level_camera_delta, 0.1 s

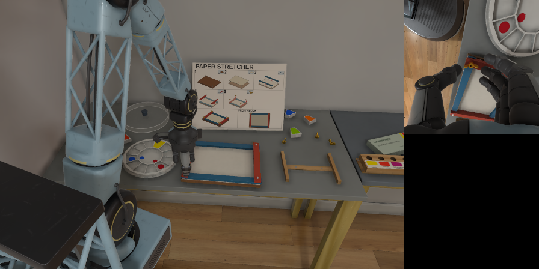R -67 783 812, 1 100 0, -15 0 99, 43, tips 0 -34 176, 30 36 178, 0 32 179, -30 31 178. Base. Camera 864, 0 62 78, 100 0 0

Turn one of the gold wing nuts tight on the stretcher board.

R498494500500500500499t500500500i500496500m500500500r500500500 B500500500
